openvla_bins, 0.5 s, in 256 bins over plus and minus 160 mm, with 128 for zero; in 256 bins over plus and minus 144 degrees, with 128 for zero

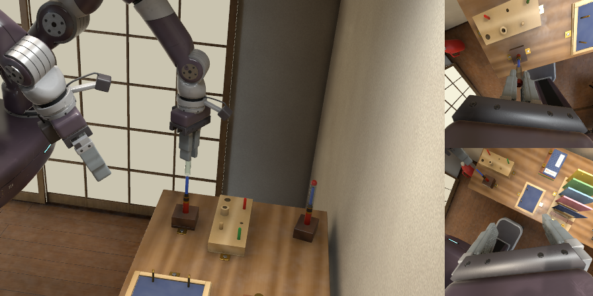R -240 19 1061, 32 71 63, 47 46 -75, 94. L -81 13 1387, -7 87 48, -59 35 -73, 14. Base. Camera 898, 7 -87 -49

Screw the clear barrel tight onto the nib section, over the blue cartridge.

128 128 128 128 128 128 255 127 139 135 128 128 128 27 128 128 128
